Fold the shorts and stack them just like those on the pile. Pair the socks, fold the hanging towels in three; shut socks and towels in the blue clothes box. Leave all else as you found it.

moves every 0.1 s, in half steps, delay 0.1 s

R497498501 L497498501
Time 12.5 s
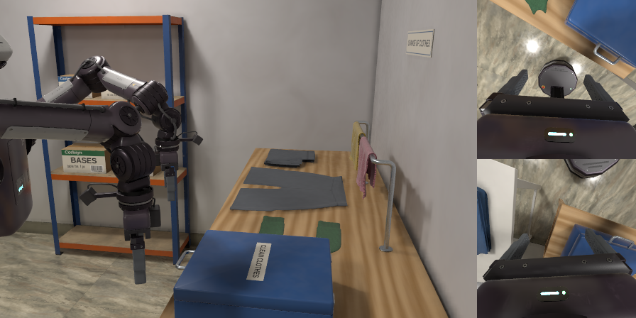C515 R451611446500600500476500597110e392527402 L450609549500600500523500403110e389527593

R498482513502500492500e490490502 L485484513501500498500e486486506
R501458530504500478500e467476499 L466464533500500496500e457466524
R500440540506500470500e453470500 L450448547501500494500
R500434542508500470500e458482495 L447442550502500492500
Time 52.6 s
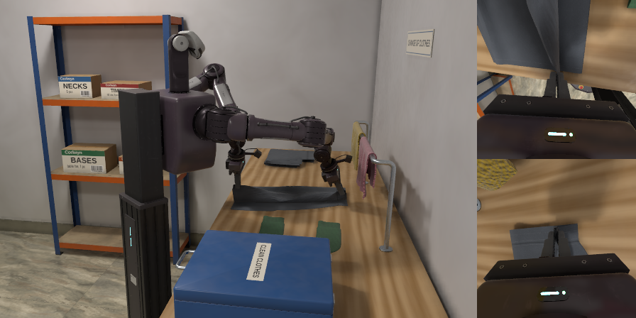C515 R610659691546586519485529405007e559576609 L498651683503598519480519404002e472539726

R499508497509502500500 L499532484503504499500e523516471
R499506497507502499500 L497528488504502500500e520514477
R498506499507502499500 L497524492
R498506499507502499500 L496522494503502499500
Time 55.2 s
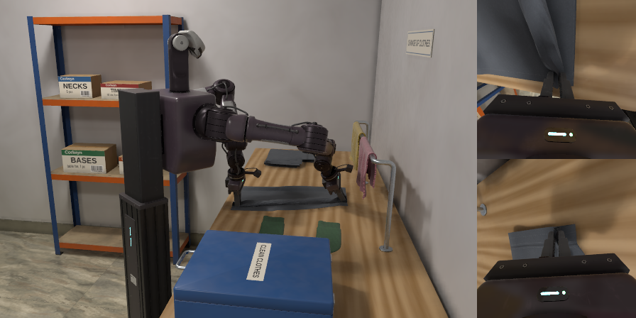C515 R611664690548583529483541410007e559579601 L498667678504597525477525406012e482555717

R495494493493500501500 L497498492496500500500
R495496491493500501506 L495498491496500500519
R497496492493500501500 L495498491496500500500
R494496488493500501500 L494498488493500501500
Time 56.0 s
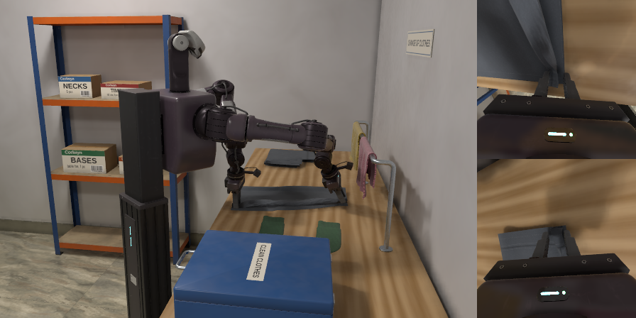C515 R610664685546587518482529406029e559578603 L497666673503599516476516404026e481556720

R493496479486500502500 L494498479486502502500e490526531
R493496479486500502500 L494500479488502503500e492520521
R493498477486500502500 L493500479488502503500
R488486483489502504500 L496486489490504502503
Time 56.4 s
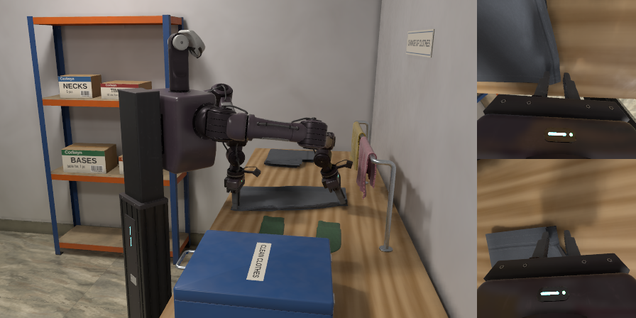C515 R608664680545589509482519403029e560577605 L497666668501600505474505404026e479560725

R478462494495504506500 L503462508495504502500
R471448504497506510503 L507446523498504499505
R471444504497506510500 L507442528500504500500
R471444504498506508504e502466514 L507444528500506500507
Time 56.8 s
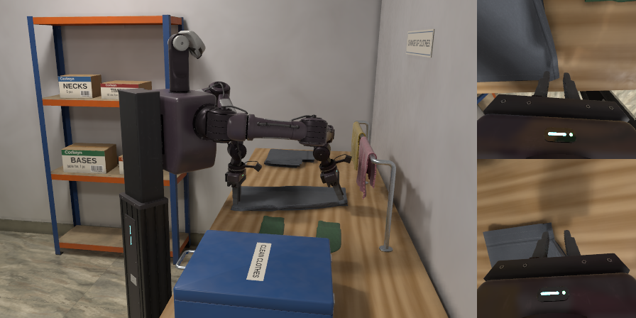C515 R605657678541591503479513403029e560574606 L497659669500600500471500404026e475557730

R472444502498506508500e500452518 L507444528
R471448504498508508504e498456519 L508446530500502500504
R467452508499510511500e496458522 L510450534500502500500
R468456511499510511505e494460526 L509454536500502500504
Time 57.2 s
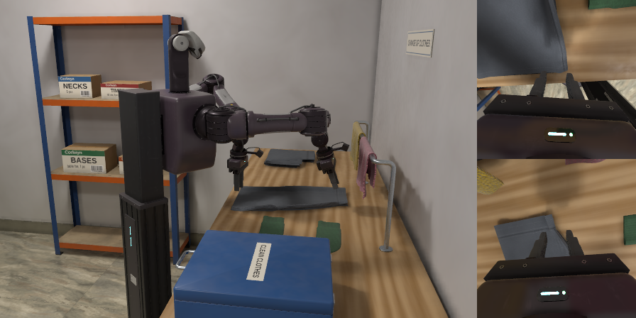C515 R599646679535594501473511404037e560565609 L500647675500600500469500405037e469549735

R470456512500510509500e493462523 L510454538500500500500
R468456511500510509504e491464522 L510454538500500500504e470462512
R468456511500510509500e491464522 L510454538e467448504
R466456510499510511504e489464523 L508454537500500500505e467456504
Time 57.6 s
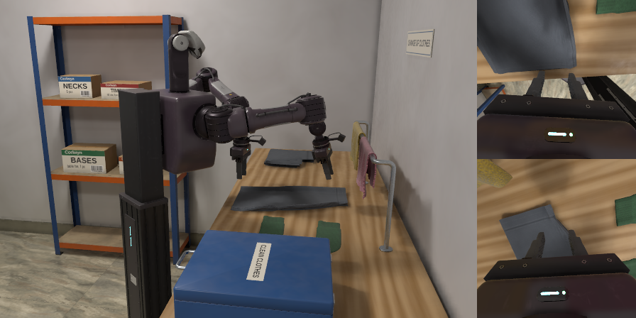C515 R593636682528596498465508407046e558556612 L502637683500600500468500405045e462542740

R467456508499512511500e487462523 L509454536
R476466508499508506500e489470519 L508464529
R488482506501504503500 L502484514
hold
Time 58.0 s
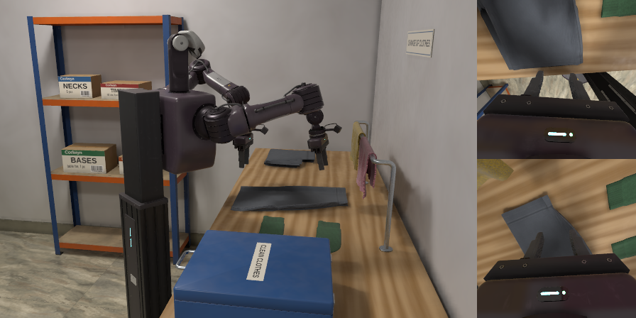C515 R587628684521598496458506409050e556548616 L505628691500600500468500405050e456534741

L498500499
hold
R496498498
B500501499
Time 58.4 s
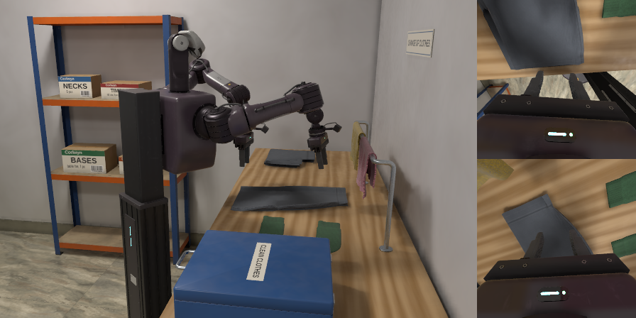C515 R587627684520598497457506410050e556548616 L505627691500600500468500405050e455534741

B501508490
B503520474
B505533457
R493498505498500499500 B507543445
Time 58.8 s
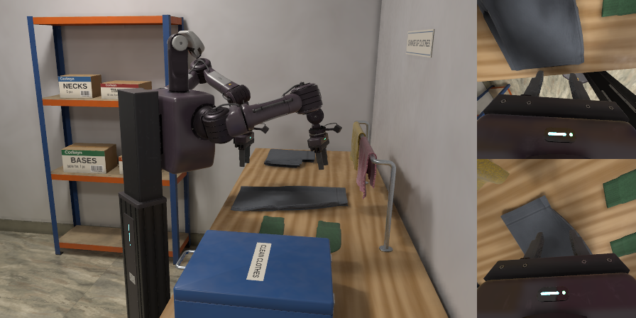C515 R586627681520598496454506411050e553548615 L505627691500600500464500407050e457534744

B508548438
B508548437
B508544442
B506535453
